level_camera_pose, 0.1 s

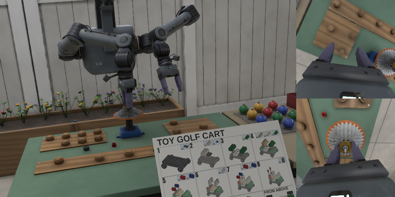R -122 429 1410, 0 100 0, -40 0 92, 38. L 98 398 1491, 22 88 -43, -89 0 -46, 68. Base. Camera 581, -2 28 96, 100 6 0
R470607603500600500460500592038 L524600623522588457411500454068 B500500500

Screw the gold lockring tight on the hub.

R470607603500600500507500600000
